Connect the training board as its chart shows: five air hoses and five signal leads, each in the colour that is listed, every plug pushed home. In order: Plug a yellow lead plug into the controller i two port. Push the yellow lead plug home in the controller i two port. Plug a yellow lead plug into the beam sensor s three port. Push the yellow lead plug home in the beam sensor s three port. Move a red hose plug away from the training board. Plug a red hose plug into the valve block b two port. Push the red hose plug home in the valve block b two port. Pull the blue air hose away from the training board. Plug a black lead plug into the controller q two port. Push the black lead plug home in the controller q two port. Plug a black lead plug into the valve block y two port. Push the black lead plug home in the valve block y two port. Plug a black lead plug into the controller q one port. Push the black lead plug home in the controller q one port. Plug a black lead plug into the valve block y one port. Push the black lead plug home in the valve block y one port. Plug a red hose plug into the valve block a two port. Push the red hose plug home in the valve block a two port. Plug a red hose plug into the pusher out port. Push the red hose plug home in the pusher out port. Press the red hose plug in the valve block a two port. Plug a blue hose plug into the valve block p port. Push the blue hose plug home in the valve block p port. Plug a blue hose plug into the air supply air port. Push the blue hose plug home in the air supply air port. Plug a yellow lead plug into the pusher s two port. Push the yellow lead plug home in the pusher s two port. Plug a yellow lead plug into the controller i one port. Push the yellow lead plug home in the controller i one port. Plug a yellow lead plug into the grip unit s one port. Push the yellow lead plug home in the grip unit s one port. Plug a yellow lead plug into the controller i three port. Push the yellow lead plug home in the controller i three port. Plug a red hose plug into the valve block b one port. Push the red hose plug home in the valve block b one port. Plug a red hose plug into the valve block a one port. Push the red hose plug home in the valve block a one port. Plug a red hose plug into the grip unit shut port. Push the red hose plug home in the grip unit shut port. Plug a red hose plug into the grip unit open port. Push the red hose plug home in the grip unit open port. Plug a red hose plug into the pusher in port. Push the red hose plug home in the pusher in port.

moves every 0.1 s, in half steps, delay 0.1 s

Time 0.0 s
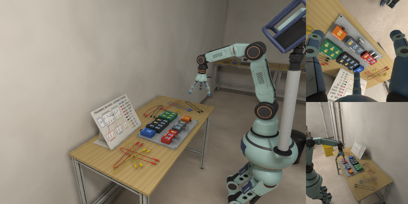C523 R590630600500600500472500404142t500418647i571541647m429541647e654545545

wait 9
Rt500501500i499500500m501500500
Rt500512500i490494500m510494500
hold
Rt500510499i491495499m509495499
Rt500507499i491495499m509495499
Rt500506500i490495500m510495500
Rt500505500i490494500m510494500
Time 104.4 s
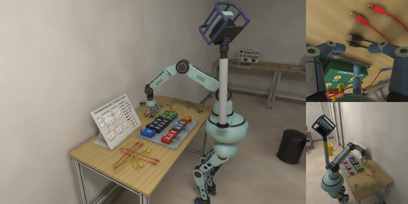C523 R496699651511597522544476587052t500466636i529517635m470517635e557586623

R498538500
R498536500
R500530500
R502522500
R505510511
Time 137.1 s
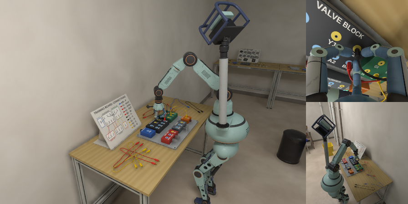C523 R510695616502600504541495591021t500481633i516509632m484509633e568569611

hold
hold
hold
hold
Rt500505500i496498500m504497500
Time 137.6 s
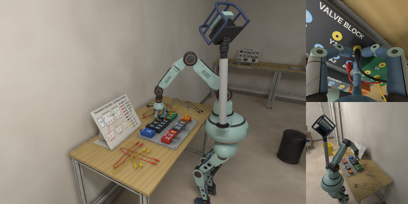C523 R510695616500600500541500591022t500481633i516509632m484510633e568568613

hold
Rt500505500i496498500m504497500
Rt500504500i496498500m505497500
Rt500504500i496498500
Rt500504497i494496496m507496495
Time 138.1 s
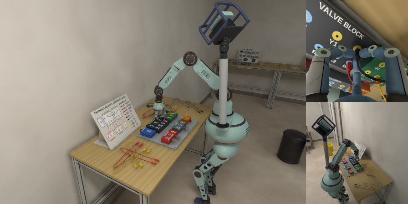C523 R510695616500600500541500591010t500488633i512507633m489507634e568568613

Rt500509492i486492488m514492487
Rt500513489i482490483m518489482
R500500500t500510492i484491487m516491487
R500502500m515492488
R502506500i485492488
R502512500t500509493
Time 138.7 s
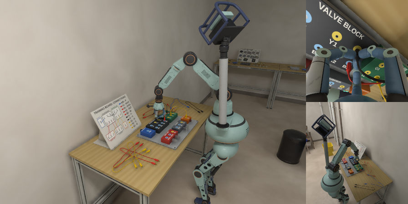C523 R510695616500600500541500591008t500489631i511506632m490506632e568568613

R500518500
R500522500t500511493i484491487m516491487
R500522500t500512492i483490486m517490486
Rt500513492i481490485m518490485
Rt500513491m519489485
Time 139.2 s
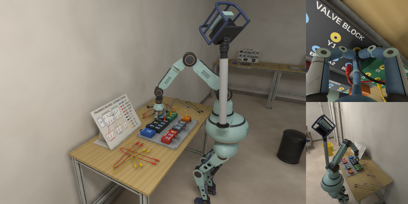C523 R510697616500600500541500591008t500489631i511506631m490506631e567569613

R502508500
R502504500
R500500500
R500498500t500513491i482490485m518490485
R500498500t500512492i483490486m517490486
Rm517491486
Rt500511492i484491487m516491487
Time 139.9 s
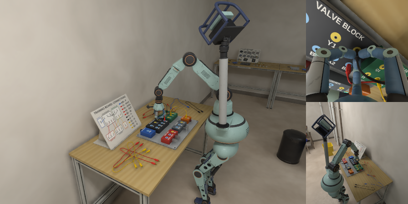C523 R510697616500600500541500591007t500489632i511506632m490506632e567569613

Rt500511493i484492488
Rt500510493i485492488m515492488
Rt500505496i491495493m509495493
Rt500497499i500500498m499501498
Rt500493501i505504500m494504500
Rt500492501i506504501m493504501
Ri506504501m494504501
Rt500498501i503502501
Ri501500500
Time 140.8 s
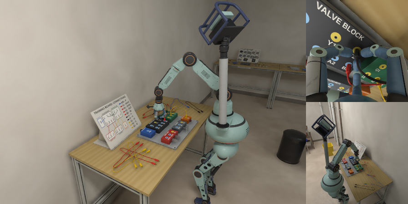C523 R510697616500600500541500591023t500480632i517510632m483510632e567569613

Rt500501500i499500500m499501501
hold
R500496500i499500500
R500486500
R502472500m501499500
R502450500498498500500
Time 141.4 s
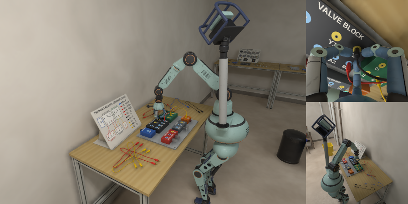C523 R510694617500600500541500591023t500481633i516510632m482511633e569567613

R509430507494494499500
R535416525486484496500
R563420545483476494500
R585446560480474495500
R598476566480478495500
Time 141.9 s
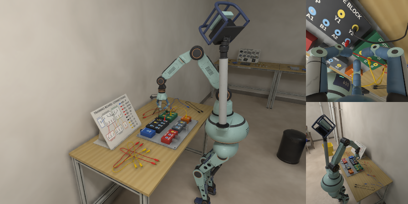C523 R520676623503600490529508595022t500481633i516510632m483510633e581558616

R604492570482480496500
R605498573484482496500
R606502571486482496500
R606502571486484498500
R605502573486484498500
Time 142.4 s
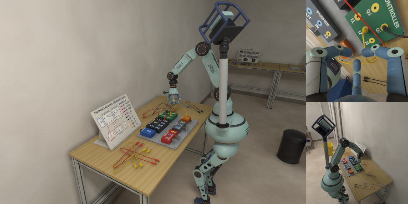C523 R550674643507596475510524596022t500481633i516510632m483510633e597551626

R609502573486484498500
R606504571488484498500
R607504573488484498500
R607510573486484498500
R607518573484484498500
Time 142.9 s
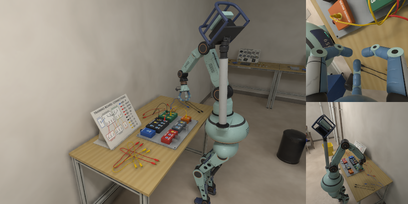C523 R579675663511592463496537593022t500481633i516510632m483510633e604552637

R604528570484482500500
R602542568484482500500
R592560563484482500500
R581570555484480502500
R555562538488484502500
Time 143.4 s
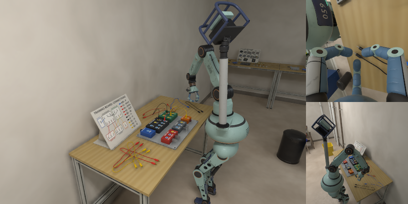C523 R603685678515586452483550585022t500481633i516510632m483510633e608560654

R533556523490488501500
R520572513490490501500
R515582510492490503500
R507550505496494501500
R502514500
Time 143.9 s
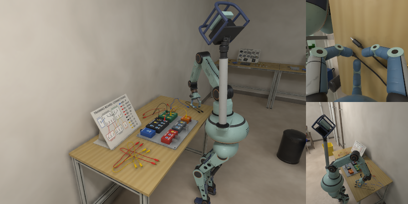C523 R611703683519581445473558577022t500481633i516510632m483510633e608578672

R500500498
hold
hold
hold
hold
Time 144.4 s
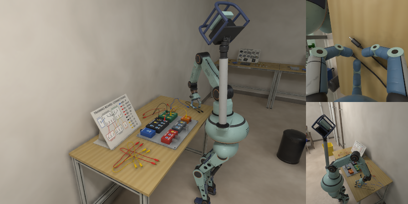C523 R611703683519582445473558577022t500481633i516510632m483510633e608578672

R502500502
hold
R500500500
hold
hold
R501504492
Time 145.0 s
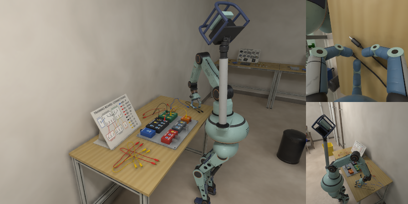C523 R611703683519582445473558577022t500481633i516510632m483510633e608578672

R503510480502498500500
R503518474
R502524472502498500500
R503522478502498500500
R502514488
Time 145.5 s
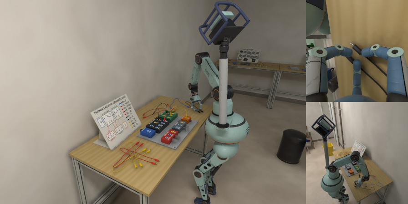C523 R611708677520582447471557577022t500481633i516510632m483510633e607578672

R501514494
R501518492
R503514494
hold
Rm500502501
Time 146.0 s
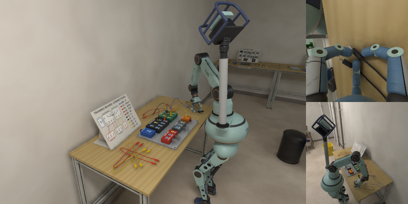C523 R612710676520583448471556578021t500481633i517509632m484508632e606580673

hold
Rt500502500i498499500m502501501
Rt500505500i496498500m504500501
R503504494
Rt500504500i496498500m504499501
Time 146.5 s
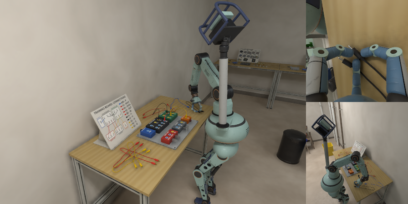C523 R612711676520583448471556578015t500485633i514508632m486507632e606580672

R501504494t500501500i498499500m502500501
R501506496t500502499i497498498m503500499
Rt500503498i495497497m505499497
hold
hold
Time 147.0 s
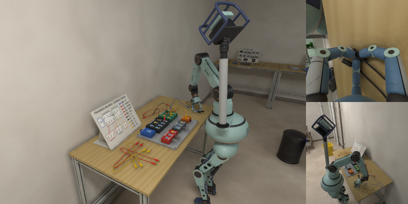C523 R612711676520583448471556578011t500488631i512506632m487505632e606580673

Rt500503499i494497497m506499497
Rt500503499i494497496m507498496
R501498496t500503499i493497495m508498496
R501490496
R500476498t500502499i492497495
R500462500t500501500i494498496m507499496
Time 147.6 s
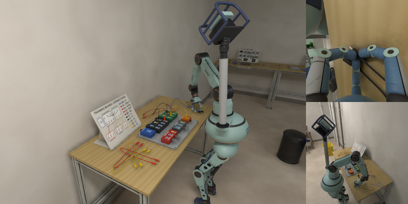C523 R612710675520583448471556578009t500490630i512506632m487505632e606579672

R500454500t500500501i494498497m506499497
R500450500
R500456500
R500468500
R500484500
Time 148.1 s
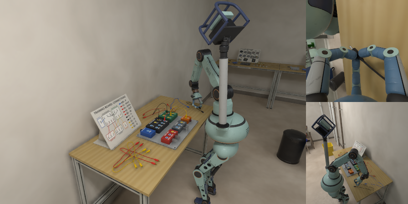C523 R612697675520583448471556578008t500491630i512505633m487505632e609570665

hold
Ri495499497
hold
hold
Rm505499497
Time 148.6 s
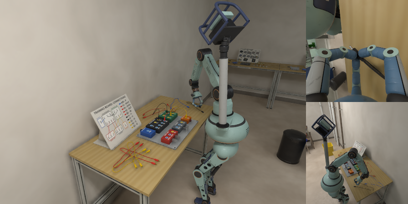C523 R612696675520583447471556577008t500491630i512505633m487505632e609569665

hold
hold
R500494500
R498470500505504495500i496499497m504500498
R492442497512510487500
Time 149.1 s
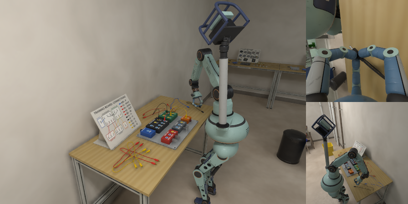C523 R612695675520583447472556578008t500491630i512505633m487505632e609567663

R474424486523518477500
R453420475530524470500m504499498
R430432466535528468500t500501499i495498497m505498497
R415446460538528469500i494498497m506498497
R407464457538526473500t500502499i494497496m506498496
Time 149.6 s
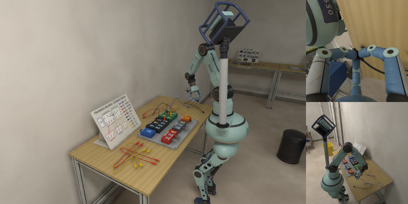C523 R602677671530588463497540592008t500491630i512505632m487505632e606555644

R401478456537524477500
R397490456537524479500m506498496
R393498453537524481500t500501500i493498496
R388500449541524483500
R384502448542522486500
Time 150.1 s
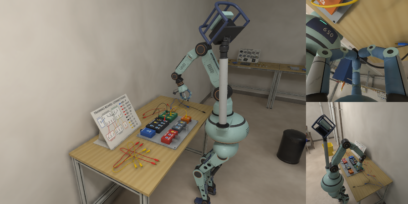C523 R572671658546588490526498597007t500491630i512505633m487505632e591555629

R382502446544522488500t500500501i494499496m505498497
R382504446546524490500t500500501
R382506448549526493500
R388510451551524495500i494499497
R397526452555524497500i495499497m505499497
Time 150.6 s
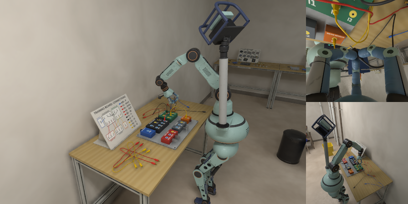C523 R540672645556581516543455578008t500491630i512505633m487504633e569569619

R415540460555524499500
R441542474542518502500t500499500
R471538488526512501500m504499498
R487554494526510503500i496500498
R487572494528510504500t500500501i495499498m505500498
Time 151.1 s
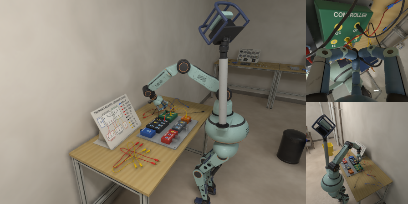C523 R524681637561571536554430547008t500490630i512505633m487504633e554587611

R491552495518506502500i494499497m506500497
R496520499i495499497
hold
Rm505500498
Ri496499498
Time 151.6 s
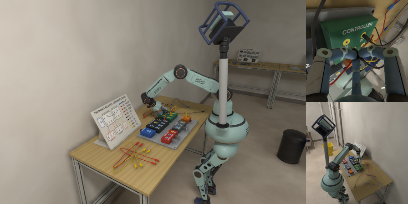C523 R522690637561568541556426537008t500491631i512505633m487505633e551592610

hold
R500504500
R500508500m504500498
R500510500502500498500
R500510500t500499501i496500498
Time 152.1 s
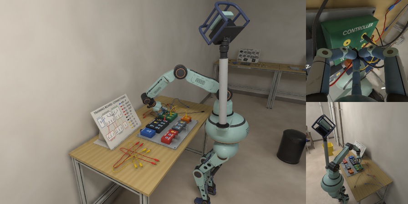C523 R522691637561568541556426537008t500491631i512505633m488505633e550593610

R498510500
R498508500m503500499
R500508500
R500508500i497500499
hold
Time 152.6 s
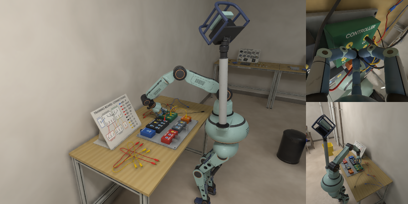C523 R522693637562567542556426537008t500490632i512506633m487505633e550595609

hold
Rt500498501i498500499m503501499
R500500500500502502500t500500501i497499498m503500498
R500502500492502511500t500502499i494497496m506498497
R500502500487500520500t500505496i490495493m509496494
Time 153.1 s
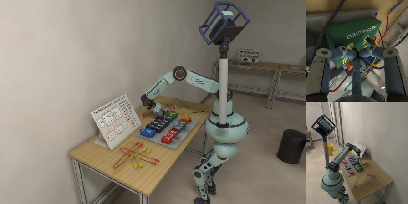C523 R522694637561568541557427537009t500490633i512506634m488506633e551593610

R502500500485500524500t500506496i488494492m511495493
R500500498485500520500t500503498i490496493m510496494
R498506498490500511500t500502499
R498510500
R500512500t500501500i490496494m510497494
